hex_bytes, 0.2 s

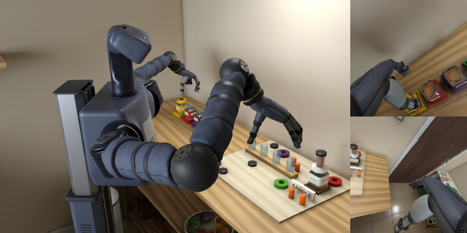R 237 468 916, 0 100 0, 99 0 -12, 96, tips 15 -12 123, 21 106 124, 4 106 125, -13 107 122, -28 104 102. L 42 670 1941, -1 100 1, -88 0 -48, 69, tips 15 -4 124, 24 -89 125, 6 -88 125, -10 -40 64, -22 -40 58. Base. Camera 857, -2 39 92, 100 5 0

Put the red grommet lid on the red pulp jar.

800800800800800800000800800800800800800800800800800800800800800800AA27BD7C97FB7FD96A47580080080080080080080080080080080180F800800800800800800
